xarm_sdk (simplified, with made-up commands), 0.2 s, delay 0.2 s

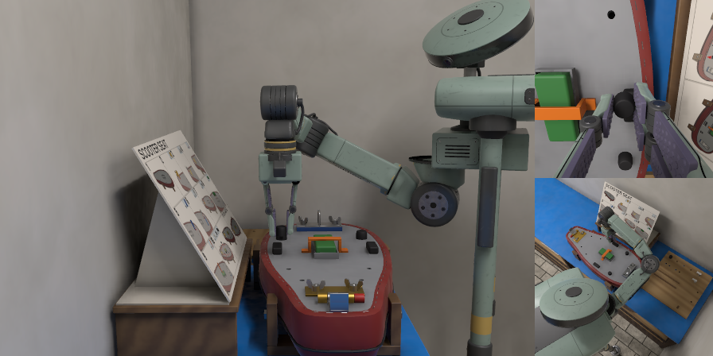R 482 385 183, 0 -1 -100, 94 35 0, 21. Base. Camera 68 1431 451, 39 -91 -15, -92 -39 -2
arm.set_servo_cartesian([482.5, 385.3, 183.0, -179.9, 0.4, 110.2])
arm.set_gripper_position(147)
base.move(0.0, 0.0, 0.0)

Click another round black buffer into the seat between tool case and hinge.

arm.set_servo_cartesian([440.9, 458.3, 159.7, -180.0, 0.0, 110.2])
arm.set_gripper_position(71)
base.move(0.1, 0.0, 0.0)
